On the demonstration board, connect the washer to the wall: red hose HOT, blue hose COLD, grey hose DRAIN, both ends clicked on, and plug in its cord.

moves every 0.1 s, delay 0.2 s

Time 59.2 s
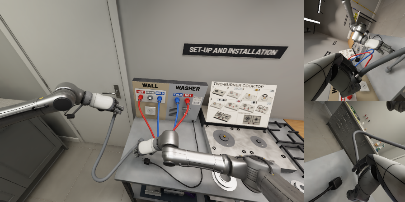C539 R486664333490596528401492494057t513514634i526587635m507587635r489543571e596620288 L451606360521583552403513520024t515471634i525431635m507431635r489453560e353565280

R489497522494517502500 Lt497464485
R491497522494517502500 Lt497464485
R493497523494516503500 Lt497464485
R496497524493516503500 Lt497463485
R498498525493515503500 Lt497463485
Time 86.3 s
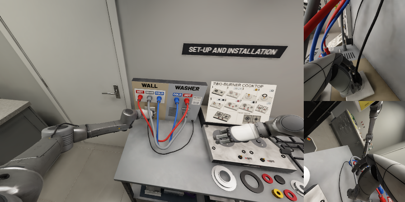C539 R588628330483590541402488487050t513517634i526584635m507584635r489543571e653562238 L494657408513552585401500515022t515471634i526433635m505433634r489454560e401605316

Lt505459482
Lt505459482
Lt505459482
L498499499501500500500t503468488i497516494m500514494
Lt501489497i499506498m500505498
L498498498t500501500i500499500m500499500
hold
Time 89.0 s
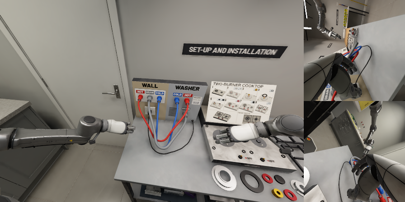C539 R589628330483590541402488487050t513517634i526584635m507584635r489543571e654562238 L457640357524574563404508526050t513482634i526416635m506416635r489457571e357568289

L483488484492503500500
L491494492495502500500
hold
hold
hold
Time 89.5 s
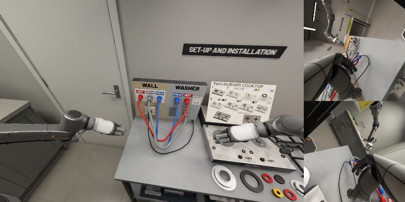C539 R589628330483590541402488487050t513517634i526584635m507584635r489543571e654562238 L449636349527581552405512530050t513482634i526416635m506416635r489457571e354557284

hold
hold
hold
hold
hold
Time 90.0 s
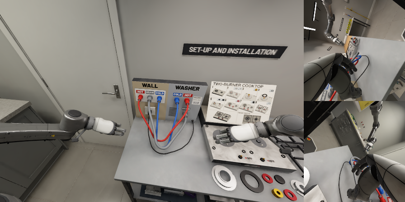C539 R589628330483590541402488487050t513517634i526584635m507584635r489543571e654562238 L449636349527581552405512530050t513482634i526416635m506416635r489457571e354557284

hold
hold
hold
hold
hold
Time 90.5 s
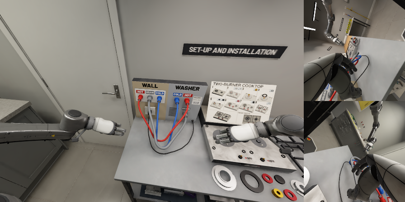C539 R589628330483590541402488487050t513517634i526584635m507584635r489543571e654562238 L449636349527581552405512530050t513482634i526416635m506416635r489457571e354557284

done
